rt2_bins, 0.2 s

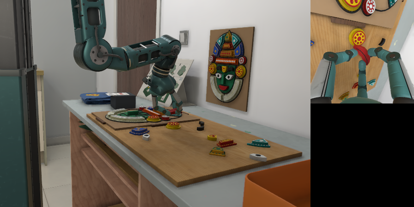R 393 158 92, 47 23 -85, 88 -15 45, 27, tips 0 -21 152, 20 12 152, -18 10 152. Base. Camera 67 -801 302, 25 95 -18, 97 -25 3

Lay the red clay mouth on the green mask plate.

0 111 149 128 104 117 190 235 128 128 128 128 128 128 128 128 128 128 128 128
